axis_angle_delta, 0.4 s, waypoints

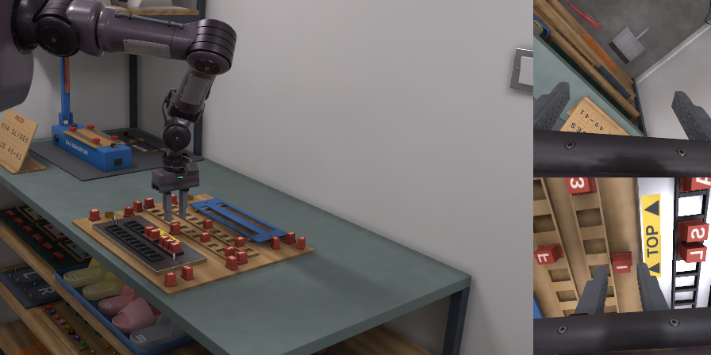R 295 -405 61, 0 0 -100, -70 71 0, 31. L 442 319 364, 0 0 -100, 0 100 0, 110. Base. Camera -1255 -801 683, 95 10 -31, 13 -99 5

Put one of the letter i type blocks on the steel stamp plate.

right position: 0.1 -0.2 -2.6; rotation: -0.15 -0.16 0.98 0.4
left position: 0.0 0.0 0.0
base: 0.0 0.0 0.0
